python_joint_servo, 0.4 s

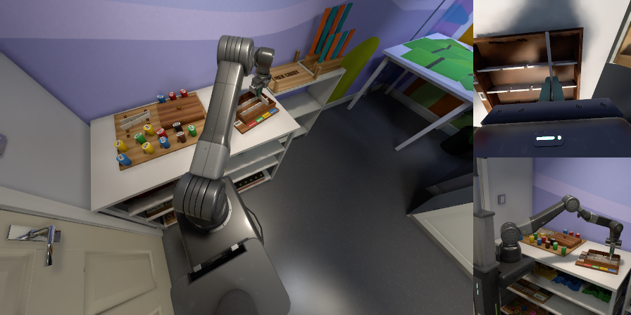R joints 41 71 35 3 71 -54, 578 -521 83, 7 2 -100, 21 -98 0, 3. Torso joints 534. Base. Camera -107 -33 720, 46 -22 -86, -44 -90 0
arm.servo_j([0.716, 1.242, 0.616, 0.060, 1.241, -0.946])
arm.gripper.move(0.003)
torso.move(0.534)
base.move(0.000, 0.000, 0.000)

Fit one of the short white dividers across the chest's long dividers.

arm.servo_j([0.709, 1.269, 0.608, 0.026, 1.241, -0.929])
arm.gripper.move(0.000)
